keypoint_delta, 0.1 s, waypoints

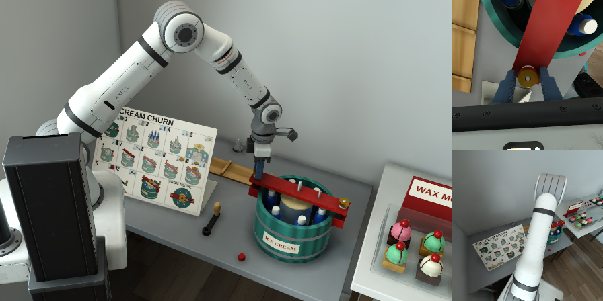R 154 899 1120, 0 100 0, 0 0 -100, 36. Base. Camera 1852, 4 59 80, 100 -6 0

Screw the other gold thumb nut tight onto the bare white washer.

R499500500476499494526499506
